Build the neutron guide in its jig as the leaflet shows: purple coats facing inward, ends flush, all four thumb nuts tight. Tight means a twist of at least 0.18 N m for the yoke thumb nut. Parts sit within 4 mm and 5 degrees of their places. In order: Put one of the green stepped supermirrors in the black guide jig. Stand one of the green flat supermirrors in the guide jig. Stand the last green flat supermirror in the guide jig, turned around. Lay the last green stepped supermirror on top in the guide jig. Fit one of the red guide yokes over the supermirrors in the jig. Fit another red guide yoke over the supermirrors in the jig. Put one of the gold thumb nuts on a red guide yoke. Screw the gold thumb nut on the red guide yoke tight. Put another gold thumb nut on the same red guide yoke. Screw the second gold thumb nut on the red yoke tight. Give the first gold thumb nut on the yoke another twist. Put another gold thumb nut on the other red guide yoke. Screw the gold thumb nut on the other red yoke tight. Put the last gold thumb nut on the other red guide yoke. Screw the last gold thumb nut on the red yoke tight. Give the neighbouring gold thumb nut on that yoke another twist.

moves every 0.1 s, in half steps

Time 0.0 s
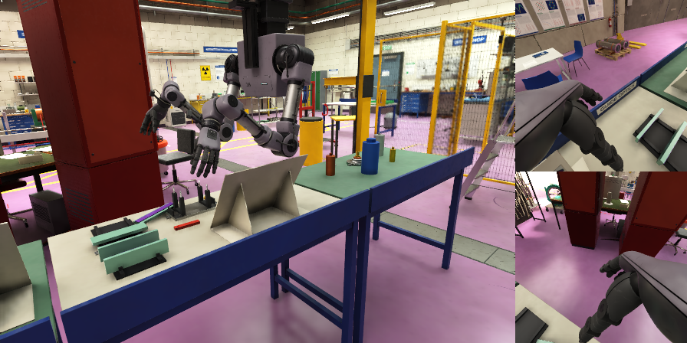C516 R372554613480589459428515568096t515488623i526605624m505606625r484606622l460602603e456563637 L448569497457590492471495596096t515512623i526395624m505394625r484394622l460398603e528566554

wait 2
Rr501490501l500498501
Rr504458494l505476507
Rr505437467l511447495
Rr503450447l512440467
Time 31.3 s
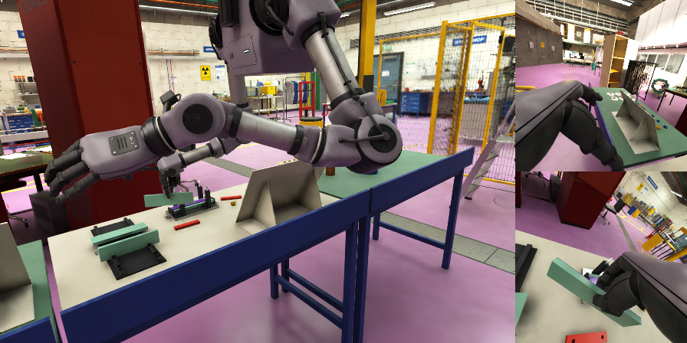C516 R406613552501600500486500599006t515537623i521558625m505558625r488543556l472540551e488547543 L431539378439566543572524565096t515512623i526395624m505394625r484394622l460398603e555535393

hold
hold
hold
hold
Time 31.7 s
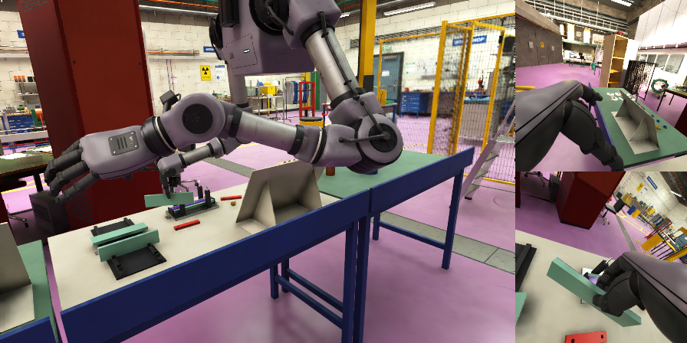C516 R406613551501600500486500599006t515537623i521558625m505558625r488543556l472540551e488547543 L431539377439566543572524565096t515512623i526395624m505394625r484394622l460398603e555535393

hold
R506490508500494500500
R513478520500486500500
R523464539502476500500
R530454551502466500500
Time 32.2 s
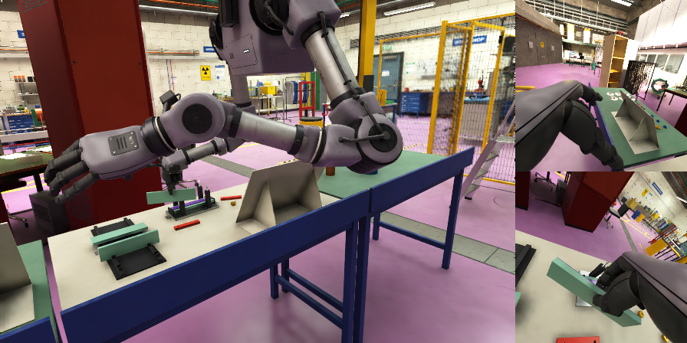C516 R408609555501600500477500597006t515537623i521558625m505558625r488543556l472540551e493545548 L431539377439566543572524565096t515512623i526395624m505394625r484394622l460398603e555535393

R542450567502460500500
R549452580502456500500
R553468584502458500500
R549486580502464500500
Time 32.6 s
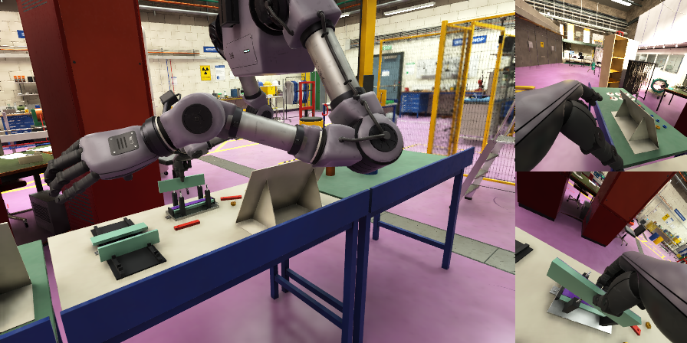C516 R418601570500600502450498586006t515537623i521558625m505558625r488543556l472540551e506532573 L431539377439566543572524565096t515512623i526395624m505394625r484394622l460398603e555535393

R540500561500474500500
R527502543500484500500
R513502520
R506500508
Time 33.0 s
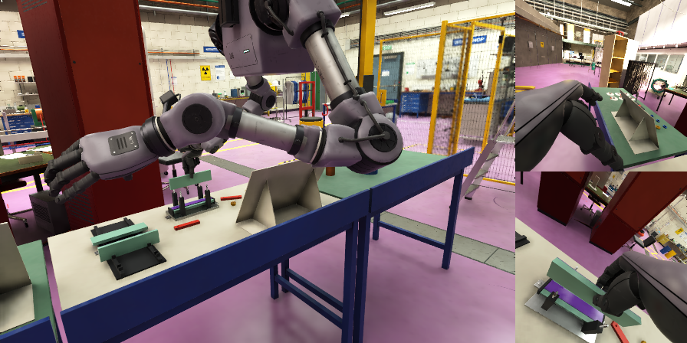C516 R424601580500600503439498579006t515537623i521558625m505558625r488543556l472540551e509520587 L431539377439566543572524565096t515512623i526395624m505394625r484394622l460398603e555535393

hold
hold
R500514500502498502500
R500532498504498502500t506532485i498481492m500484491
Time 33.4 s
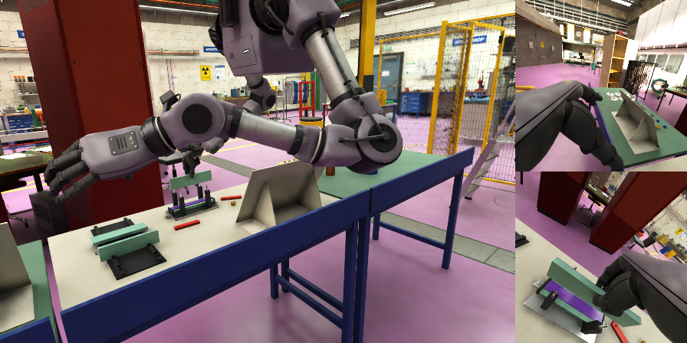C516 R424602580500600503438497579006t515537623i521558625m505558625r488543556l472540551e509520586 L431539377439566543572524565096t515512623i526395624m505394625r484394622l460398603e555535393

R502542496
R500542498
R500536500
R500532500
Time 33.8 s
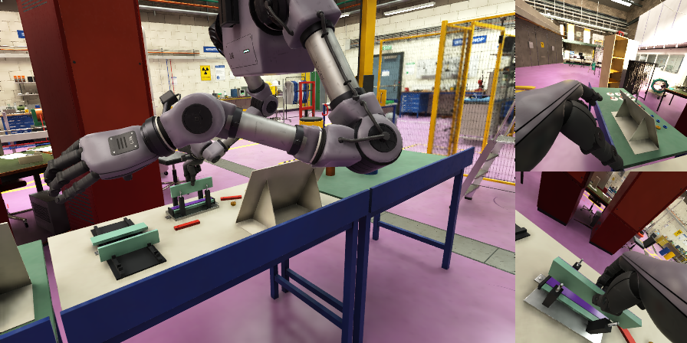C516 R424611579499600504438496578006t516537624i521558625m505558625r488543556l472540551e510526579 L431539377439566543572524565096t515512623i526395624m505394625r484394622l460398603e555535393

R500536500
R502542500
R500544500
R500540500
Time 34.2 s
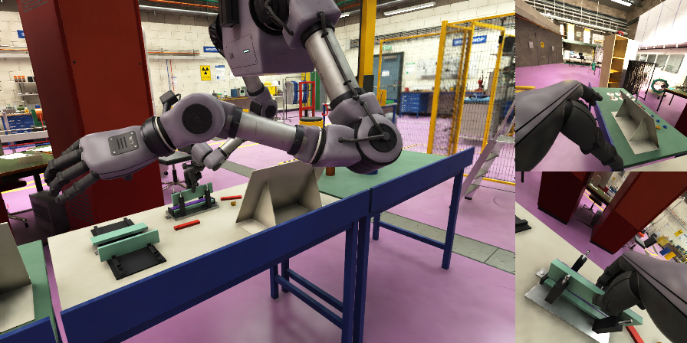C516 R424619579499600504438496578006t515537624i521558625m505558625r488543556l472540551e509530574 L431539377439566543572524565096t515512623i526395624m505394625r484394622l460398603e555535393

R500532500
R502524498
R502520498
R502518498
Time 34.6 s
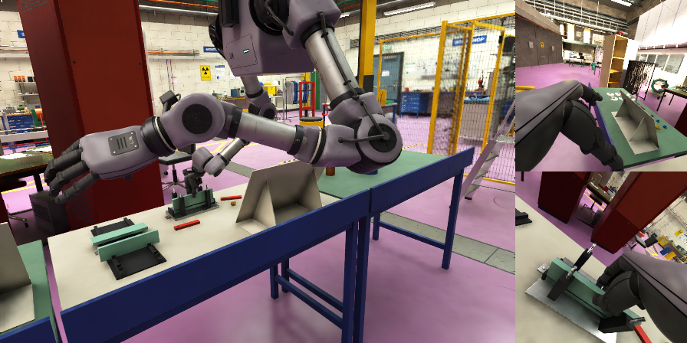C516 R424625579499600504438496578006t515537624i521558625m505558625r488543556l472540551e507533571 L431539377439566543572524565096t515512623i526395624m505394625r484394622l460398603e555535393

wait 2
R502506500t504524490i499485494m500487494
Rt501509497i500495498m500495498
Rt500499500i500501500m500501500
hold
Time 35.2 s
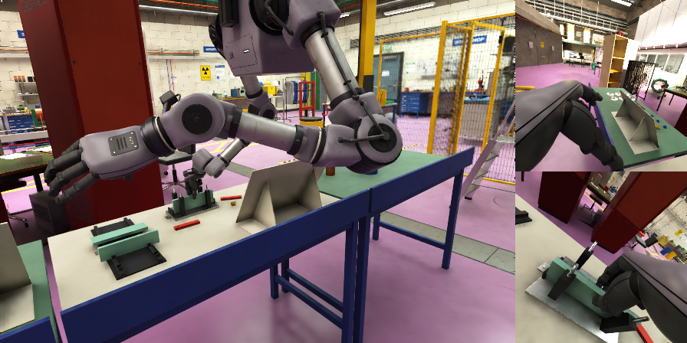C516 R424626579499600504438496578008t515536624i521559625m505559625r488543556l472540551e507533570 L431539377439566543572524565096t515512623i526395624m505394625r484394622l460398603e555535393

Ri500501500m500501500
Rt500499500
R500500498t500497500i500502500m500502500
Rt500494500i500505500m500505500r500499503l500499502
